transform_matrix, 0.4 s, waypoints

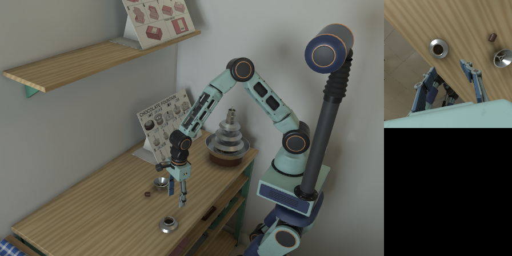R 390 311 896, 1 1 -100, 92 -40 0, 74. Base. Camera -223 1291 1897, 43 -75 -50, -85 -53 6
matrix: 0.402 0.916 0.010 0.390 0.916 -0.402 0.011 0.311 0.014 0.005 -1.000 0.896; gripper: 0.074
base: 0.000 0.000 0.000

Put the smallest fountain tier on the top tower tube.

matrix: 0.432 0.899 0.066 0.387 0.890 -0.437 0.132 0.365 0.147 0.001 -0.989 0.849
